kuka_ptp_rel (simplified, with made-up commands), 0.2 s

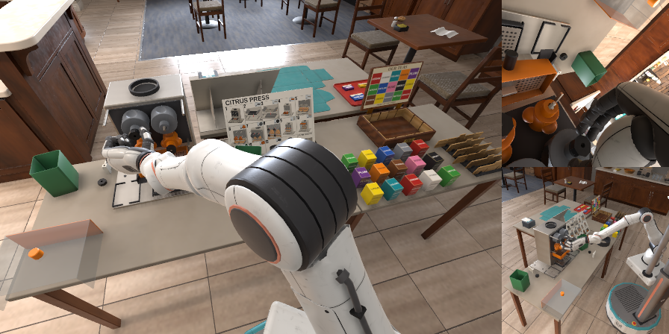R joints -65 31 100 -2 -30 -98, 445 740 321, 82 58 2, -50 73 -46, 39, tips 21 36 177, 34 97 178, 9 97 178, -14 57 93, -30 56 84. Torso joints 501. Base. Camera 15 186 827, 63 23 -74, 34 -94 0

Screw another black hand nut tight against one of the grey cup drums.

PTP_REL {A1 -0.86, A2 -0.37, A3 -1.08, A4 3.95, A5 5.29, A6 -10.95}
